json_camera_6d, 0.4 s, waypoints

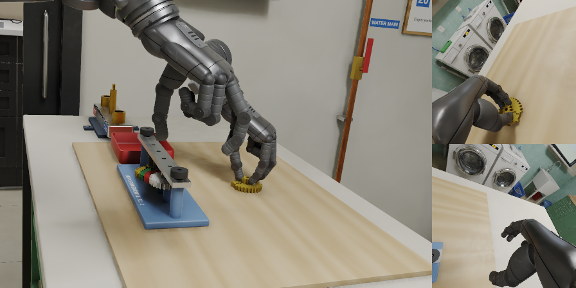R -24 -9 650, -10 96 28, 97 16 -20, 70, tips 15 4 124, 24 89 125, 6 89 125, -10 41 66, -22 39 60. L 59 57 985, -10 96 28, -95 -17 24, 11, tips 16 -32 125, 24 -57 125, 6 -58 127, -10 -40 57, -21 -41 52. Base. Camera 355, 10 -96 -28
{"right": {"position": [-0.024, -0.009, 0.650], "rotation": [0.232, -0.247, 0.941, 0.967, 0.161, -0.196], "gripper": 0.070, "thumb": [0.015, 0.004, 0.124], "index": [0.024, 0.089, 0.125], "middle": [0.006, 0.089, 0.125], "ring": [-0.010, 0.041, 0.066], "little": [-0.022, 0.039, 0.060]}, "left": {"position": [0.059, 0.057, 0.985], "rotation": [-0.280, 0.239, -0.930, -0.954, -0.174, 0.243], "gripper": 0.011, "thumb": [0.016, -0.032, 0.125], "index": [0.024, -0.057, 0.125], "middle": [0.006, -0.058, 0.127], "ring": [-0.010, -0.040, 0.057], "little": [-0.021, -0.041, 0.052]}, "base": [0.000, 0.000, 0.000]}

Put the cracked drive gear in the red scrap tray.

{"right": {"position": [-0.024, -0.009, 0.650], "rotation": [0.232, -0.247, 0.941, 0.967, 0.161, -0.196], "gripper": 0.070, "thumb": [0.015, 0.004, 0.124], "index": [0.024, 0.089, 0.125], "middle": [0.006, 0.089, 0.125], "ring": [-0.010, 0.041, 0.065], "little": [-0.021, 0.039, 0.060]}, "left": {"position": [0.046, 0.009, 0.983], "rotation": [-0.255, 0.243, -0.936, -0.961, -0.170, 0.218], "gripper": 0.000, "thumb": [0.016, -0.045, 0.121], "index": [0.023, -0.053, 0.124], "middle": [0.006, -0.050, 0.123], "ring": [-0.010, -0.041, 0.057], "little": [-0.021, -0.042, 0.051]}, "base": [0.000, 0.000, 0.000]}
